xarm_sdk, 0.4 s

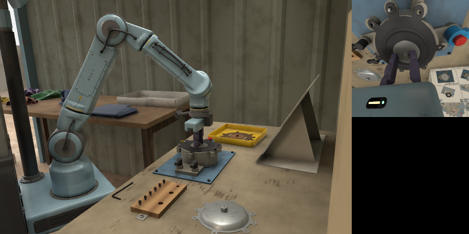R 453 -232 82, 0 0 -100, 86 51 -1, 26. Base. Camera -103 -985 405, 51 83 -24, 85 -53 -4
arm.set_servo_cartesian([452.7, -232.0, 82.0, -179.7, 0.1, 120.6])
arm.set_gripper_position(308)
base.move(0.0, 0.0, 0.0)

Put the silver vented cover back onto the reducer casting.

arm.set_servo_cartesian([429.3, -282.4, 101.9, -179.7, 0.1, 120.5])
arm.set_gripper_position(311)
base.move(0.0, -0.1, 0.0)
